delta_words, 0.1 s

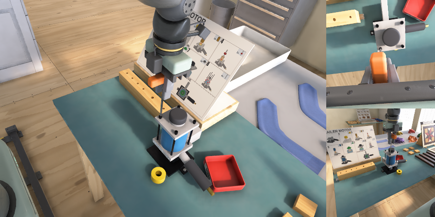R 35 377 436, 0 100 0, 58 0 -81, 19. Camera 1474, 7 71 70, 100 -9 0

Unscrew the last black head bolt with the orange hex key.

R left 1 away 2 cw 29 close 19
